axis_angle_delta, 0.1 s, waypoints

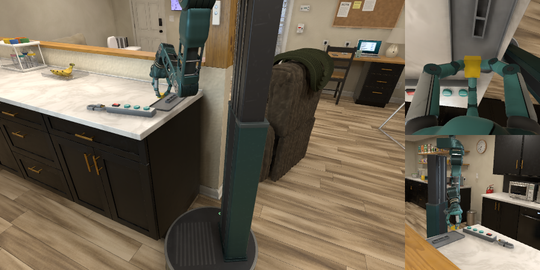R 257 -381 79, 0 0 -100, -68 73 0, 32, tips 0 -25 151, 22 12 151, -20 12 151. Base. Camera 121 814 491, -7 -87 -49, -100 7 1

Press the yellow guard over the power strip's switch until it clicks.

position: 1.8 0.4 1.8; rotation: 0.00 0.00 1.00 9.5; gripper: 1.8; thumb: 0.0 2.0 -0.9; index: -2.3 -1.4 -1.3; middle: 2.1 -1.2 -1.2
base: 0.0 0.0 0.0
